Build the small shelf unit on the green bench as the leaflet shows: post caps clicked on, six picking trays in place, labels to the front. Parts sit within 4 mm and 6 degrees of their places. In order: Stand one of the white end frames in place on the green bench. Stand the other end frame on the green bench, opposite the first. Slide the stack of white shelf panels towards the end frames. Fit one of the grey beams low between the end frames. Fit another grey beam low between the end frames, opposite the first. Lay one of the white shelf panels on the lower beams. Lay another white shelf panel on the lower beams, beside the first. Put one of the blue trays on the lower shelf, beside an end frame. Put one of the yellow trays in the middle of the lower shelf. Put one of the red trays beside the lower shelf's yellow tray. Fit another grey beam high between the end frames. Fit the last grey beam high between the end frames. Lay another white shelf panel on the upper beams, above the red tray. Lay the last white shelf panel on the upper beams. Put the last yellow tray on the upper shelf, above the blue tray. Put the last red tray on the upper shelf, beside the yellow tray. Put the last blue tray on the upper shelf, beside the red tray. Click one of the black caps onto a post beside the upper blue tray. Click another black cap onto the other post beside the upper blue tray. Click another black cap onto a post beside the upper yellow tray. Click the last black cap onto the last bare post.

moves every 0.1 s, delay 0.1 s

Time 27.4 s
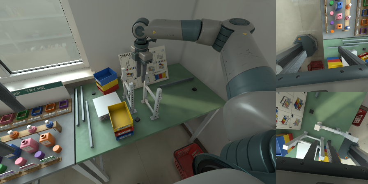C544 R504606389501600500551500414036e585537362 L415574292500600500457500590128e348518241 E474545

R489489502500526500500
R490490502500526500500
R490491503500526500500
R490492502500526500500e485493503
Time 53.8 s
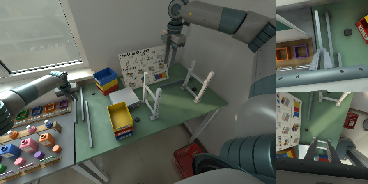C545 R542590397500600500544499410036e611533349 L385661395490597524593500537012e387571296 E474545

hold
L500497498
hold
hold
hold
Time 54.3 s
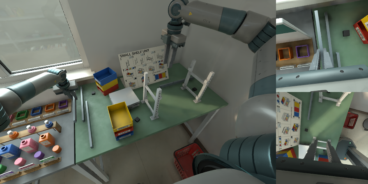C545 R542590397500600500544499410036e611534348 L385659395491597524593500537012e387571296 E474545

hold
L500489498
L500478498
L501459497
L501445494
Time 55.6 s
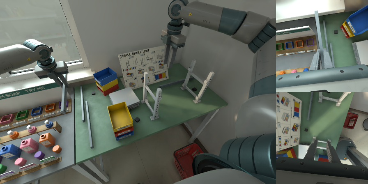C545 R542590397500600499543499410036e611534349 L392613381490596525593500537012e369540283 E474545

L512449471
L509462477
L505477486
hold
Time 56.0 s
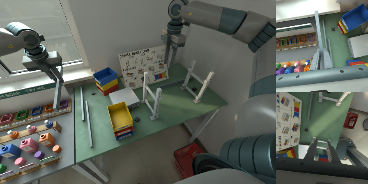C544 R542590398500600500544499410036e611534349 L396599373490596524593500537012e366532279 E474545

L501496496
hold
hold
hold
hold
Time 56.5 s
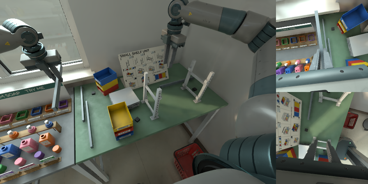C545 R542590397500600500544499410036e611534349 L396598372491597524593500537012e366532279 E474545

B500500499
B504498493
B511495481
B519492467
B526489454
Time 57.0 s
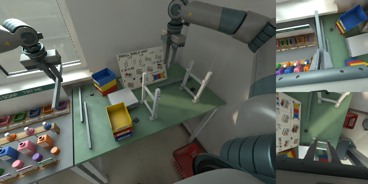C544 R542589398501600500544500410036e613534350 L396598373491596525593499537012e368532284 E474545

B532485443
B536482435
B539480428
B541479424
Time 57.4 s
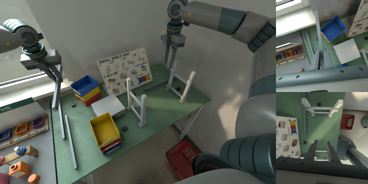C545 R542590398501600499543499410036e615534348 L396599373491597524593500537012e369532285 E474545

B542479423
B540480426
B538482430
B534484437
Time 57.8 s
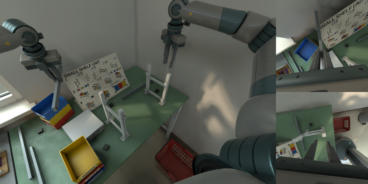C545 R542590397500600499543499410036e611534348 L396598372491597524593500537012e367532278 E474545

B529486447
B523489459
R499498497501500500500 B516493472
B507497485
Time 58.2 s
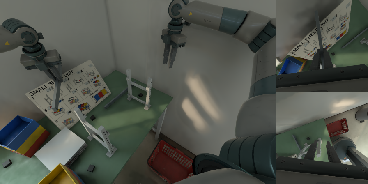C545 R542590397500600499544499410036e611533347 L396598372490597524593500537012e366531277 E474545

hold
hold
hold
hold
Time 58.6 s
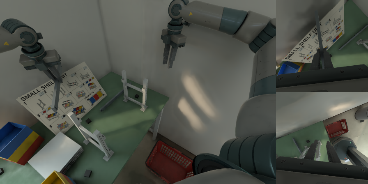C545 R542589397500600500544500410036e611534348 L396598372491597524593500537012e366532278 E474545

R501501501
hold
hold
hold
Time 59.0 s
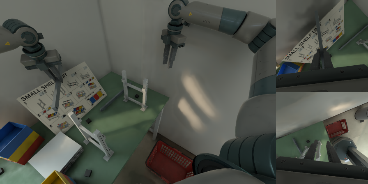C545 R542590397500600500543500410036e611534348 L396598372491597524593500537012e366532278 E474545

hold
hold
hold
hold
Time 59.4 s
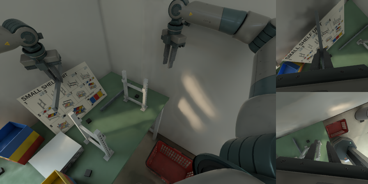C545 R542590398500600500543500410036e611534348 L396598373491597524593500537012e366532279 E474545

hold
L506497496500494500500
L512496494499487499500
L519495492498480499500
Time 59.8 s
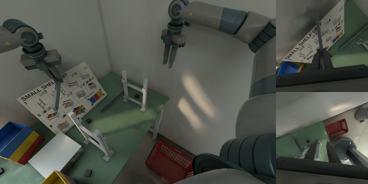C545 R542590397500600500544500410036e611534348 L397598372490597524592500540012e367531279 E474545

L522494491497477498500
L524493490497475498500
L524493490497475498500
L524494490498475498500
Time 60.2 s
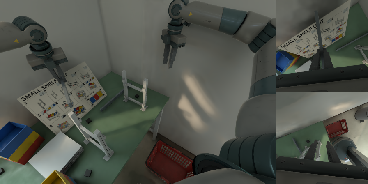C545 R542590397500600500543500410036e611534348 L404597370486597518579500562012e372529283 E474545

L524495490498475498500
L525495490498475498500
L525494490498475497500
L526494490498475497500
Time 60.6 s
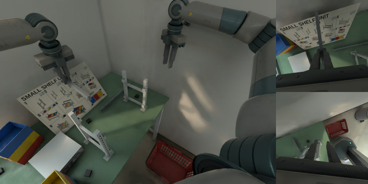C545 R542590397500600500544500410036e611534348 L412595367484598511558500581012e377527288 E474545

L525494490498474497500
L525495490499474497500
L525495490499475497500
L526495490500475497500
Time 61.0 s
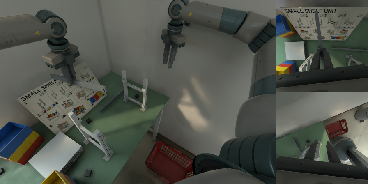C545 R542590397500600500543500410036e611534348 L420594365485599505532500595012e382525291 E474545

L526494490499475497500
L525493490499475497500e515495509
L525491491500475496500e514493508
L524487491500475496500
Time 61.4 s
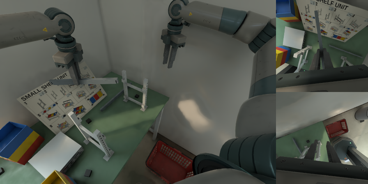C545 R542590397500600500543500410036e611534348 L428592362487599500504500600012e386523293 E474545

L525481491501476497500
L525472491501476497500
L526465491501476497500
L526462491501475497500
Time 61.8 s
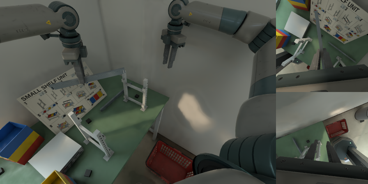C545 R542590397500600500543500410036e611534348 L436586360491600498477500597012e390518294 E474545

L527465491501475497500
L526476492501474497500
L526489492501475497500
L526505492502475497500
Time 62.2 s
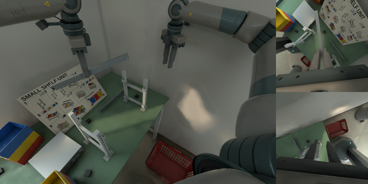C545 R542590397500600500543500410036e611534348 L445576358495600497450500587012e393513294 E474545

L526518492502475497500
L525530492502474497500
L523538493502475497500
L520545493502478497500e503518509
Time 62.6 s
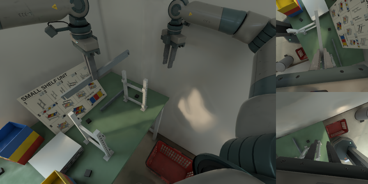C545 R542590397500600500543500410036e611534348 L454583356498600498427500569012e395515296 E474545

L517550494502483498500
L512557495
L507561496501495499500
L503555497
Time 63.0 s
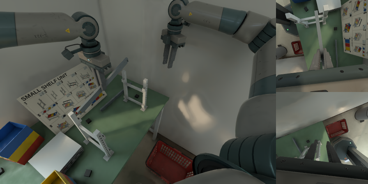C545 R542590397500600500544500410036e611534348 L459600354500600500416500555012e395523299 E474545

L501543498
L500525498
hold
hold
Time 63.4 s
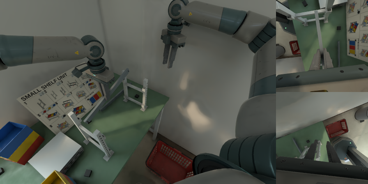C545 R542590397500600500544500410036e611534348 L460613354501600500416501554012e395529300 E474545

hold
hold
hold
L498503501500499501500
L496508502
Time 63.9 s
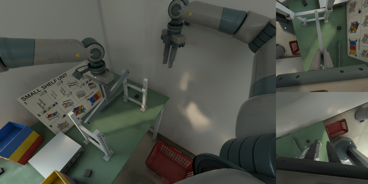C545 R542590397500600500543500410036e611534348 L459614354501600500416501554012e395530300 E474545

L496519502
L495529502
L495542501
L496551501
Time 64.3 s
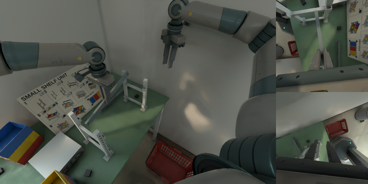C545 R542590397500600500543500410036e611534348 L458621355500600499415500553012e395535302 E474545

L496556501e505534507
L496556501
L494548502
L491537504
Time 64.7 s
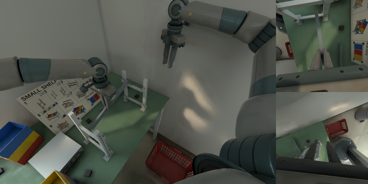C545 R542590397500600500544500410036e611534348 L457639356500600499415500553012e396545303 E474545

L487522506
L484511508501500500500
L482503510
L483501510
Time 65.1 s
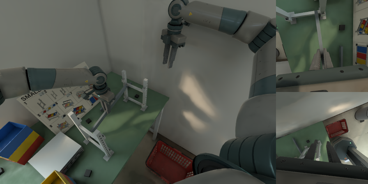C545 R542590397500600500544500410036e611534348 L453647358500600500415500553012e395550303 E474545

L487505506497500502500
L492510502494500505500
L496514499491500506500
L499515499490500507500
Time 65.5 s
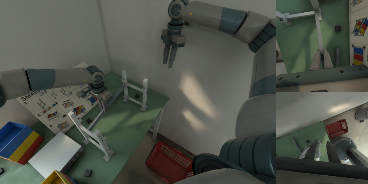C545 R542590397500600500543500410036e611534348 L449649361497600496415500553012e398552305 E474545

L499515498490500507500
L499514498491500507500
L499513498492500506500
L499511498493500505500
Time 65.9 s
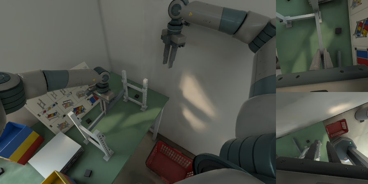C545 R542590397500600500543500410036e611534348 L448654361490598484415500553012e408557308 E474545

L500507498495500503500
L499503498497500502500
hold
hold
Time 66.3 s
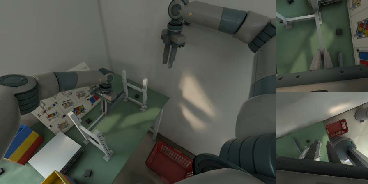C545 R542590397500600500543500410036e611534348 L448657360486597478415500553012e412560310 E474545

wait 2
L500499499
L501500499
L501502499
L501504498
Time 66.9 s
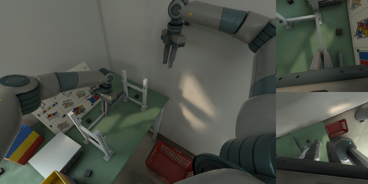C545 R542590397500600500544500410036e611534348 L448657360486597478415500553012e413560310 E474545

L500505498
L500506498
L500507499
L500509499
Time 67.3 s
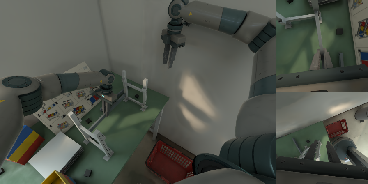C545 R542590397500600500543500410036e611534348 L449659360486596478415500553012e413562310 E474545

L500510499
L500510499
L500507499
hold
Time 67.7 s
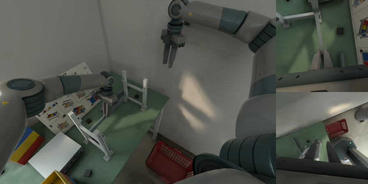C545 R542590397500600500544500410036e611534348 L449663360486596478415500553012e414564310 E474545

hold
hold
L500500498499500500520
hold
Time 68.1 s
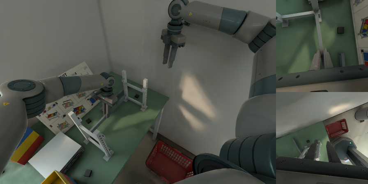C545 R542590397500600500543500410036e611534348 L449664361486597478415500553012e414564310 E474545

hold
L499499498500500500500
hold
L499498499
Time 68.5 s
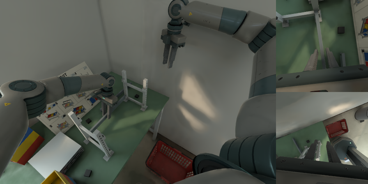C545 R542590397500600500543500410036e611534348 L449664360486596478415500553032e414565310 E474545

hold
hold
hold
R491499500501499499500 L500490498
R481500502501497498500 L498478497
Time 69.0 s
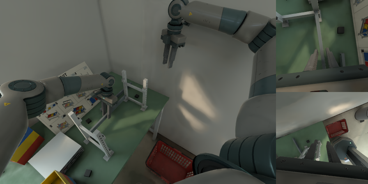C545 R541590397500600500544500410036e610533349 L449663360486597478415500553032e414564310 E474545

R464501505502494497500 L494460495
R449502508502491496500 L487447491
R438502510503489495500 L478438486
R433502511503488495497 L469437481
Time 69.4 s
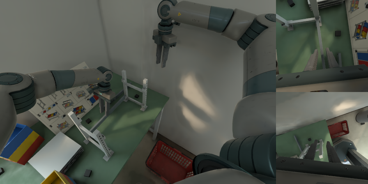C545 R528591400504600502551500414036e598532355 L445649358486597478415500553032e407554308 E474545

R432502511504488495500e433492524 L464438477e460454481
R431503511504487496500e432492520 L461439474
R431503511505487496500 L460439473500501500500
R431503512505487496500 L460440473500503499500
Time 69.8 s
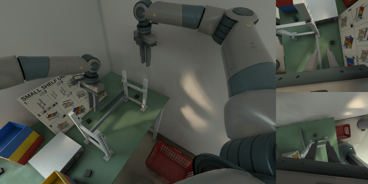C545 R506592404509599507563499422033e577529362 L434629351486597479416499554032e393538301 E474545

R431503512505488495500 L458442473501504499500
R430503512505488496500 L456444472501505498500
R430503512505488496500 L452449471502509497500
R431503512506488496500 L449454469504514496500
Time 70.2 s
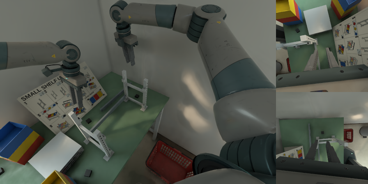C545 R484593409513598513573499431033e553528365 L420611343487597482419500558032e379527289 E474545

R432508512506487496500 L446461468506518495500
R437515511506488496500 L444466466506519494500
R452531508505491498500 L443470465506520493500e450494434
R470548505503495499500 L443472465506520493500e454498432
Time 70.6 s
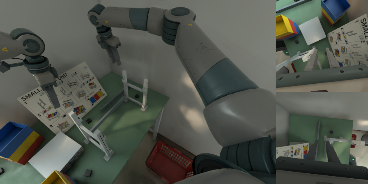C545 R464598413515597519581499441033e531531364 L403600333490599491433500574032e362522269 E474545

R487561503 L444473465505521493500e459501431
R497568501 L448473467505520493500
R501570500 L457477472503516494500
R501571499 L467481478503512495500
